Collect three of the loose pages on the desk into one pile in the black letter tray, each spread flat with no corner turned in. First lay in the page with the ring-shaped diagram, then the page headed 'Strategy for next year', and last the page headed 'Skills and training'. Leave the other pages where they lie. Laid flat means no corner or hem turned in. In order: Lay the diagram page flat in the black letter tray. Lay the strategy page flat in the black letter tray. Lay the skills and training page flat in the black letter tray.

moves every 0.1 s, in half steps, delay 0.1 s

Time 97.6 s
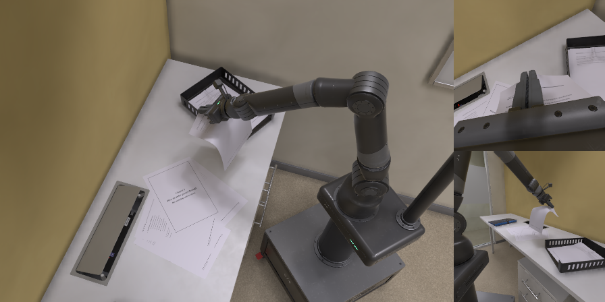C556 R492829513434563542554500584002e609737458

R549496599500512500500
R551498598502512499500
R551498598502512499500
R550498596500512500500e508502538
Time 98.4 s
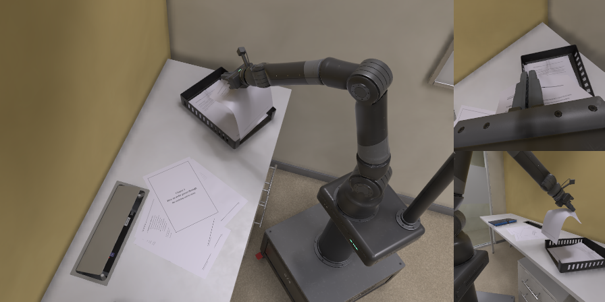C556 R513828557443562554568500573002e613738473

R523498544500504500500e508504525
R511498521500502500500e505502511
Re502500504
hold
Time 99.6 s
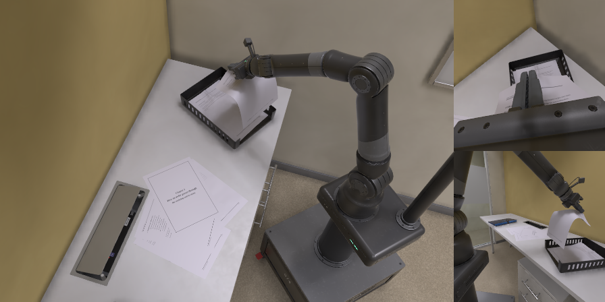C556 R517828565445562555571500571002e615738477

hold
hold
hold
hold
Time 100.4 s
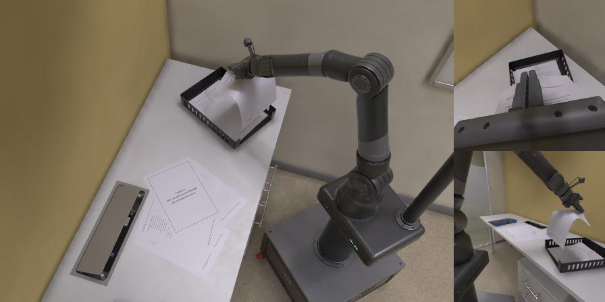C556 R517828565445562555571500571002e615738477

hold
hold
hold
hold
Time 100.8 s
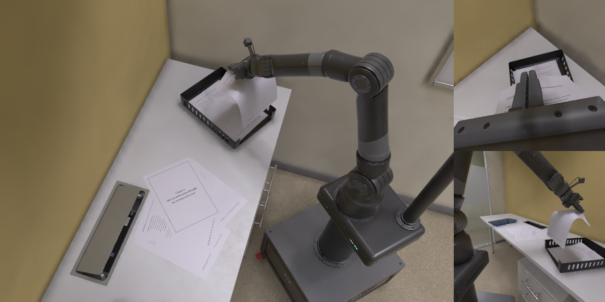C556 R517828565445562555571500571002e615738477

R491512510e480506504
R483528521498500501500e457514506
R471546530e425524502
R467556534e404534495
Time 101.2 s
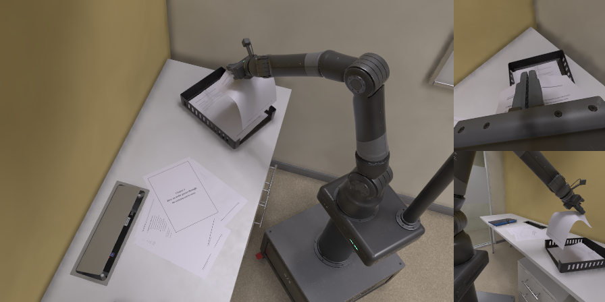C556 R515832568445563555571501571002e606741478

R466570532500498500500e391544490
R475578528
R484586518
R490588513501500502500
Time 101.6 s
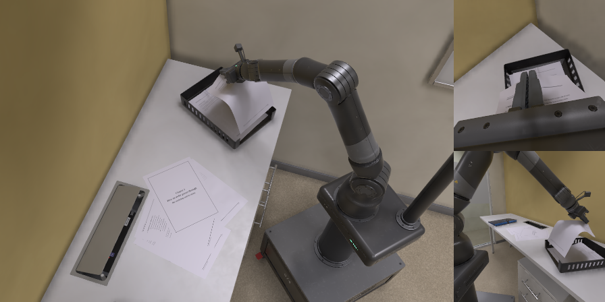C556 R509846574444563554570501571002e589748477

R482584519
R469576533
R457568542
R453566547
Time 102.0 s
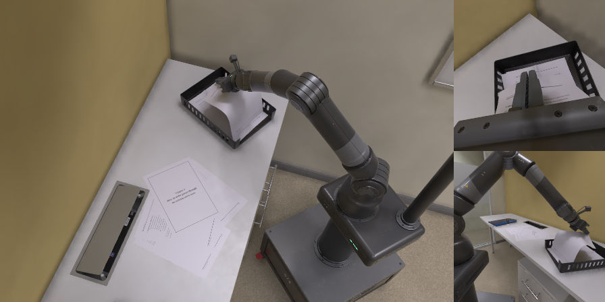C556 R504864578444563554570501572002e571762478

R456570545
R461574541
R470570531
R478562520
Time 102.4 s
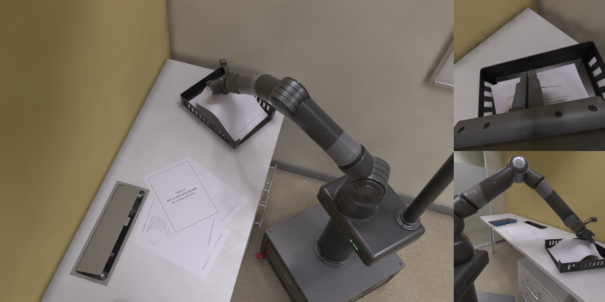C556 R495879588444563554570502571002e561777487

R487554514
R493550509500500500515e470550502
R493544505e473544498
R494538502e480536500
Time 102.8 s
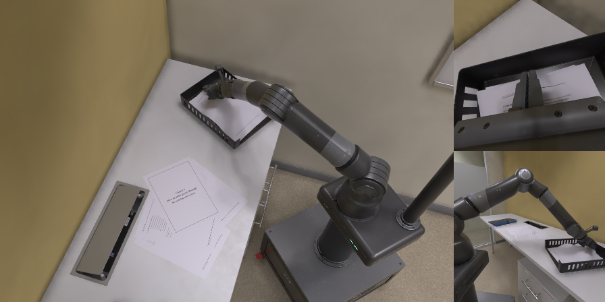C556 R492891591444563554570502571002e554789489

R497524503e489522500
R500512500e494512501
R500506500e497506499
R500510500e496508500
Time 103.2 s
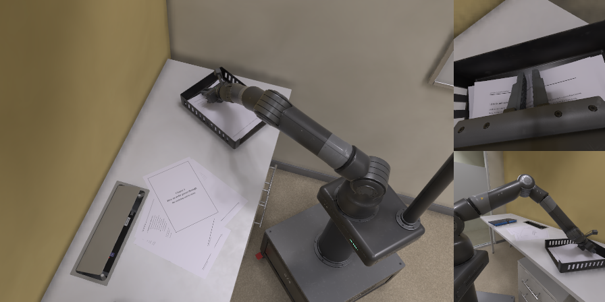C556 R491897592444563554570502571016e551794489

R504508505500504500500e496508502
R509508507500506500511e498506501
R509508507
R506506504499502498500
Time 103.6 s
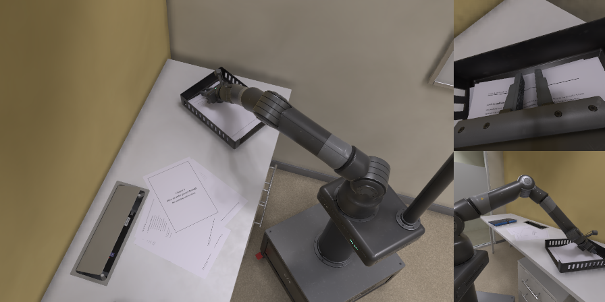C556 R491898592444562555571502570024e551795489

hold
R503508501
hold
hold
R503492501
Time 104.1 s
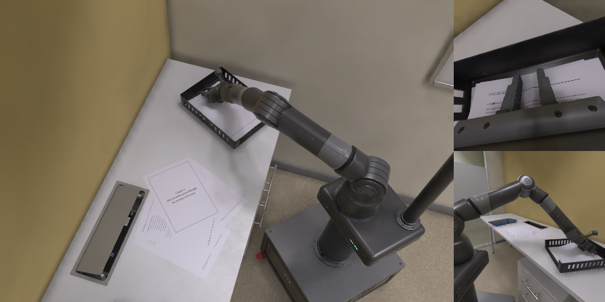C556 R492898593445562556572502569027e551795489

R504470500
R510442493
R515426485
R522416475
